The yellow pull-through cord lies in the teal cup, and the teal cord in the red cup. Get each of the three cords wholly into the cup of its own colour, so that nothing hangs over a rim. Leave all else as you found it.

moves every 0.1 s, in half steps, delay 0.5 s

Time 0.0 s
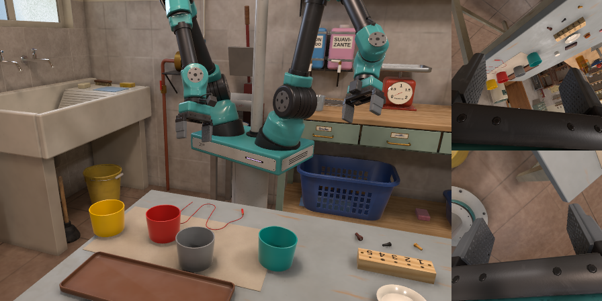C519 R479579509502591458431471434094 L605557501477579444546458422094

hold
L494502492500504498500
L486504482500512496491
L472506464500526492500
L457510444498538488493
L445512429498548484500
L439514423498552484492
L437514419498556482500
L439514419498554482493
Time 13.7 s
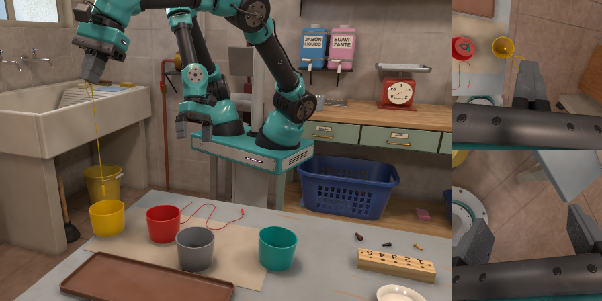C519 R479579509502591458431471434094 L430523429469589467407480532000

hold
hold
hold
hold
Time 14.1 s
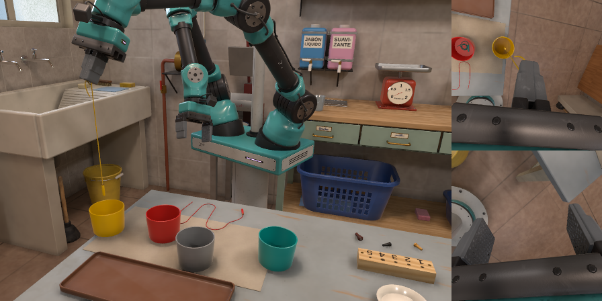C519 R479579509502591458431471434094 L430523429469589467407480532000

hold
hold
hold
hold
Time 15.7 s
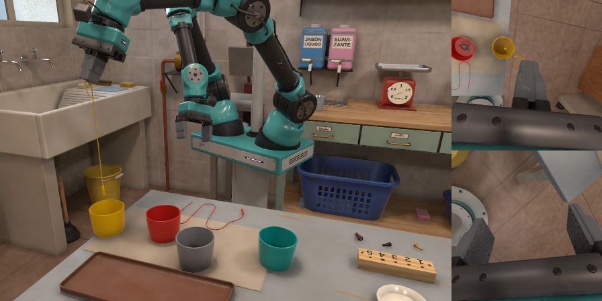C519 R479579509502591458431471434094 L430523429469589467407480532000

hold
hold
hold
hold
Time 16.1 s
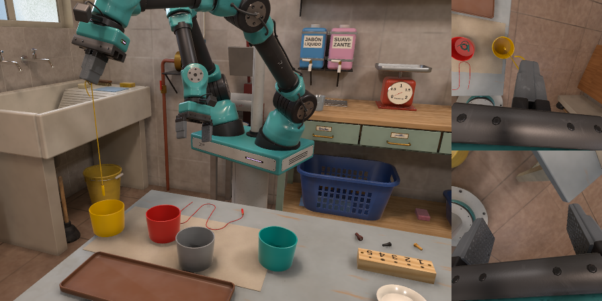C519 R479579509502591458431471434094 L430523429469589467407480532000

hold
hold
hold
hold
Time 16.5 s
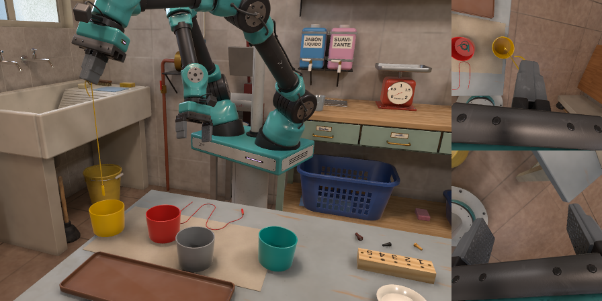C519 R479579509502591458431471434094 L430523429469589467407480532000

hold
hold
hold
hold
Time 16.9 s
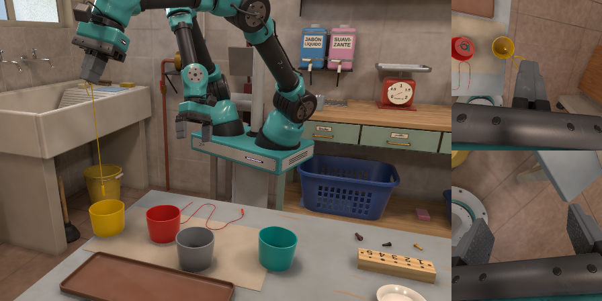C519 R479579509502591458431471434094 L430523429469589467407480532000

hold
hold
hold
hold
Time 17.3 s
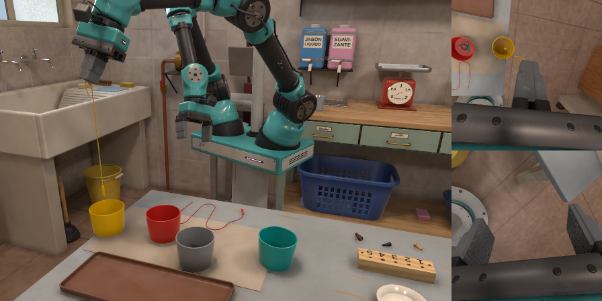C519 R479579509502591458431471434094 L430523429469589467407480532000

hold
hold
hold
hold
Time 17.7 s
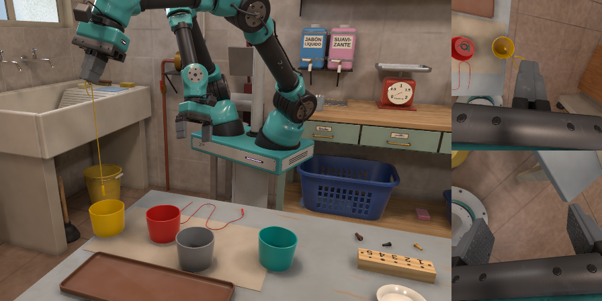C519 R479579509502591458431471434094 L430523429469589467407480532000

hold
hold
hold
hold
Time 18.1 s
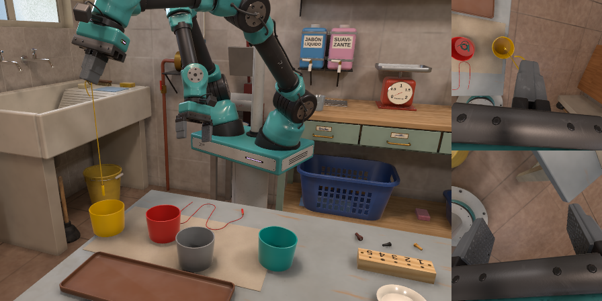C519 R479579509502591458431471434094 L430523429469589467407480532000

hold
hold
hold
hold
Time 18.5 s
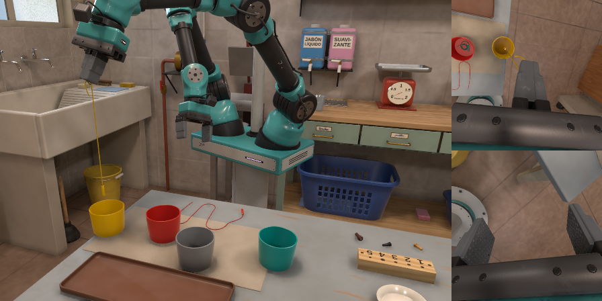C519 R479579509502591458431471434094 L430523429469589467407480532000

hold
hold
hold
hold
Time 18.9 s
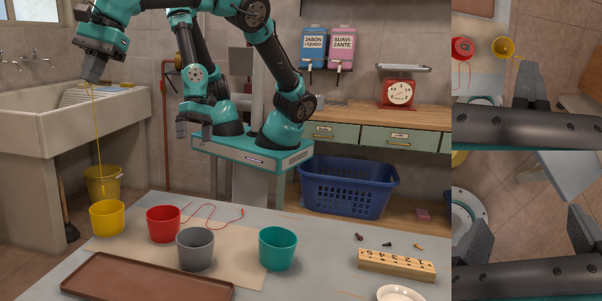C519 R479579509502591458431471434094 L430523429469589467407480532000

hold
hold
hold
hold
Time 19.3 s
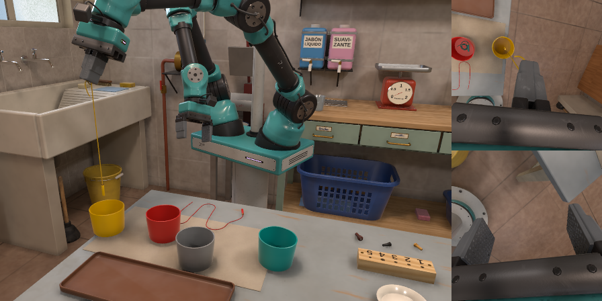C519 R479579509502591458431471434094 L430523429469589467407480532000

hold
hold
L500512500
L500530500
